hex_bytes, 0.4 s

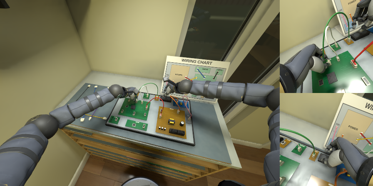R 171 529 516, -36 93 9, 23 0 97, 12, tips 15 27 124, 15 66 126, 7 43 74, -10 40 66, -21 39 59. L -27 554 484, 30 95 0, -23 7 -97, 0, tips 12 -36 123, 16 -56 126, 7 -45 63, -10 -43 56, -22 -41 51. Base. Camera 625, 0 71 70, 100 0 0

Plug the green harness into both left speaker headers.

800800800800800800E018008008008008008008008008008008008008008008007F57FF8147FE8067FBFFF800800800800800800800800800800800800800800800800800800
